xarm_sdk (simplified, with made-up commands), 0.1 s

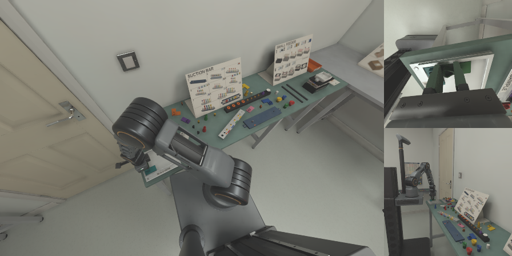R 311 327 32, 0 0 -100, 98 18 -1, 25. Base. Camera 7 146 785, 52 -16 -84, -30 -95 0
arm.set_servo_cartesian([311.3, 327.5, 31.6, -179.7, 0.2, 100.3])
arm.set_gripper_position(223)
base.move(0.0, 0.0, 0.0)

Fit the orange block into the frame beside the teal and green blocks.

arm.set_servo_cartesian([311.3, 327.6, 37.0, -179.7, 0.2, 100.3])
